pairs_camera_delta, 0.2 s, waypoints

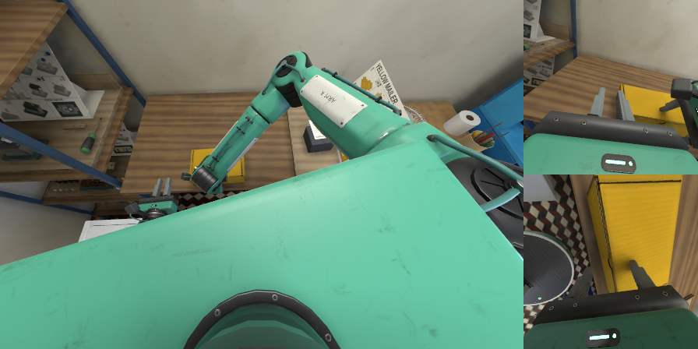R -181 18 751, -5 2 100, -10 -99 2, 71. L -359 29 646, -11 -81 57, 99 -11 2, 22. Base. Head -18 66. Camera 771, 0 -40 -92

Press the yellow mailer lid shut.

R: position x=+0 y=+3 z=+6 rotation rx=-0.2 ry=+0.0 rz=+0.1 grip=-1 | L: position x=+0 y=+0 z=+0 | base forward=+0 left=+0 turn_left=+0.0
